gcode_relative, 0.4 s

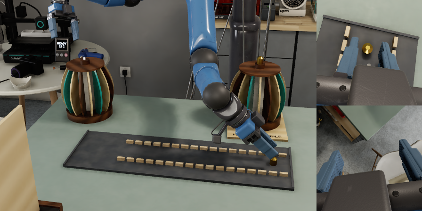R 599 199 1072, -17 50 -85, 61 73 31, 94. L -118 782 918, -71 7 -70, 10 99 0, 36. Base. Camera 117 1900 1593, 6 -90 -43, -100 -6 -2

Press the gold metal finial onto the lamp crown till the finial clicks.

T2 G91 G1 X-9.9 Y0.7 Z-25.2
